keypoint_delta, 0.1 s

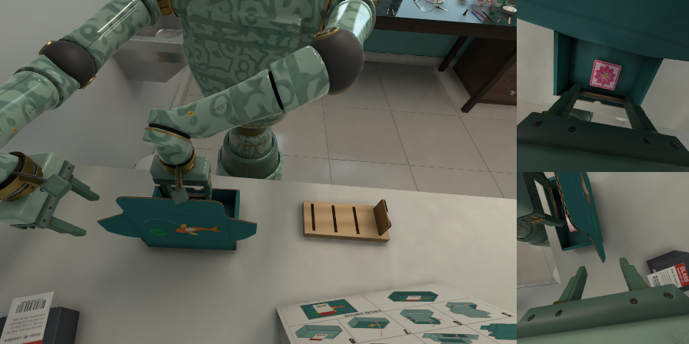R -305 454 217, 23 97 7, -3 8 -100, 60. L -139 540 313, -1 100 0, -100 -1 2, 80. Base. Camera 682, 4 82 58, 100 -5 0

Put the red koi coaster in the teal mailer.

R500500500 L500530506505501500495501500 B500500500
